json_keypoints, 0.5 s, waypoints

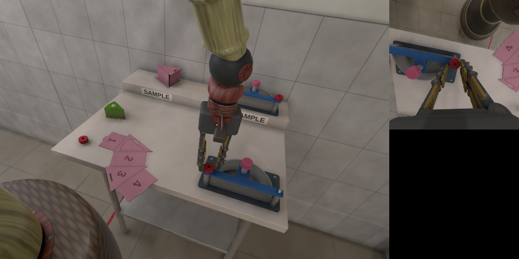R 464 -141 88, -1 0 -100, -52 86 1, 34. Camera 111 -290 515, 66 39 -64, 57 -82 8
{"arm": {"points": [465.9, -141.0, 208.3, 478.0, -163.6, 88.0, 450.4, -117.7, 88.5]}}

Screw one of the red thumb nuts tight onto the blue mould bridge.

{"arm": {"points": [451.2, -145.5, 209.3, 456.2, -154.2, 89.3, 445.8, -137.0, 89.3]}}
